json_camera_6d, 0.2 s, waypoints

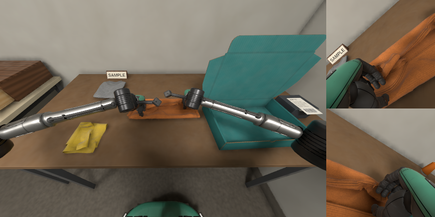R 123 -24 607, 0 52 86, 25 -83 50, 23, tips 15 28 124, 21 66 125, 4 66 125, -13 67 121, -28 68 109. L -107 18 560, 0 63 77, -1 77 -63, 18, tips 15 -32 124, 21 -65 125, 4 -65 125, -13 -63 122, -28 -65 110. Base. Head 0 35. Camera 451, 0 -70 -71
{"right": {"position": [0.123, -0.024, 0.607], "rotation": [-0.969, -0.212, 0.128, 0.248, -0.830, 0.500], "gripper": 0.023, "thumb": [0.015, 0.028, 0.124], "index": [0.021, 0.066, 0.125], "middle": [0.004, 0.066, 0.125], "ring": [-0.013, 0.067, 0.121], "little": [-0.028, 0.068, 0.109]}, "left": {"position": [-0.107, 0.018, 0.560], "rotation": [1.000, 0.007, -0.003, -0.007, 0.773, -0.635], "gripper": 0.018, "thumb": [0.015, -0.032, 0.124], "index": [0.021, -0.065, 0.125], "middle": [0.004, -0.065, 0.125], "ring": [-0.013, -0.063, 0.122], "little": [-0.028, -0.065, 0.110]}, "base": [0.000, 0.000, 0.000], "head": [-0.001, 0.619]}

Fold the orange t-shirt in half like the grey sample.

{"right": {"position": [0.120, -0.021, 0.596], "rotation": [-0.985, -0.141, 0.095, 0.170, -0.818, 0.549], "gripper": 0.022, "thumb": [0.015, 0.028, 0.124], "index": [0.021, 0.066, 0.125], "middle": [0.005, 0.066, 0.125], "ring": [-0.013, 0.067, 0.121], "little": [-0.028, 0.069, 0.110]}, "left": {"position": [-0.111, 0.020, 0.549], "rotation": [0.999, 0.032, -0.028, -0.042, 0.751, -0.659], "gripper": 0.023, "thumb": [0.015, -0.027, 0.124], "index": [0.021, -0.066, 0.126], "middle": [0.004, -0.065, 0.125], "ring": [-0.013, -0.067, 0.122], "little": [-0.027, -0.069, 0.110]}, "base": [0.000, 0.000, 0.000], "head": [-0.002, 0.618]}
